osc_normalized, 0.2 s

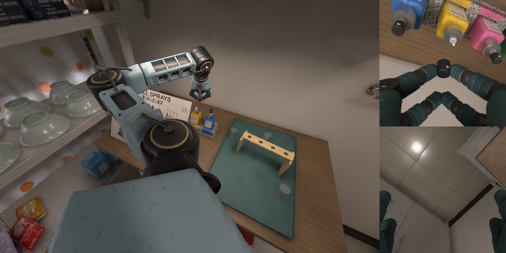R 536 -188 354, 0 0 -100, 0 100 0, 112, tips 19 -66 131, 19 66 131, -19 66 131, -19 -66 131. L 252 667 212, 14 41 -90, -95 31 -1, 10, tips 19 14 130, 19 -13 131, -19 -6 130, -19 4 130. Base. Head 77 45. Camera 70 81 601, 15 69 -70, 98 -22 0

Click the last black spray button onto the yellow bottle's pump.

[0.000, 0.000, 0.000, 0.000, 0.000, 0.000, -1.00, 0.000, 0.000, 0.000, 0.000, 0.000, 0.000, 0.000, 0.000, 0.000, 0.000, 0.000, 0.000, -0.037, 0.015, -0.080, -0.001, 0.001, 0.014, 1.00, 0.000, 0.000, 0.000, 0.000, 0.000, 0.000, 0.000, 0.000, 0.000, 0.000, 0.000, 0.000, 0.000, 0.000, 0.000, 0.000, 0.000]
